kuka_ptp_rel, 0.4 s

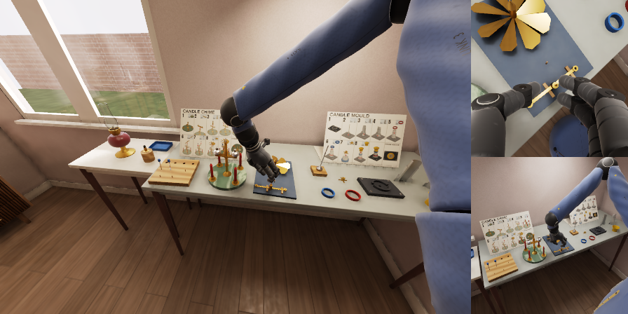R joints 131 19 -134 121 -74 14 -36, 670 -225 899, 10 -43 -90, -85 -51 15, 26, tips 0 -25 177, 15 24 178, -15 23 178. Torso joints 541. Base. Head -7 34. Camera 144 -15 1375, 82 -10 -57, -12 -99 0

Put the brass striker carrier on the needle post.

PTP_REL {A1 -0.76, A2 -2.06, A3 -2.78, A4 -0.44, A5 -0.61, A6 0.55, A7 -13.12}
